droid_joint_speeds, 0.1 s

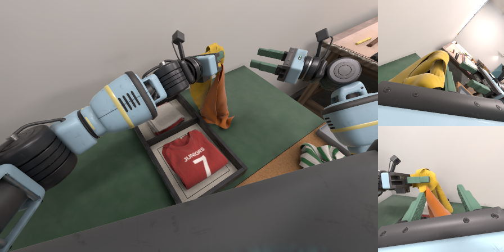R joints 29 42 9 101 104 -53 -50, 547 -351 1109, 71 70 -6, 70 -71 -1, 68. L joints 85 -2 -76 71 20 -18 71, 593 -240 1108, 55 -82 -12, -72 -55 42, 3. Torso joints 483. Base. Head -15 52. Camera 130 -20 1398, 59 -16 -79, -26 -97 0

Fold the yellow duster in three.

[-0.15, -0.28, -0.06, -0.09, 0.13, -0.15, -0.45, 0.36, 0.00, 0.00, 0.00, 0.00, -0.01, -0.01, 0.00, 0.98, 0.000, 0.000, 0.000, 0.00, 0.00, 0.00]
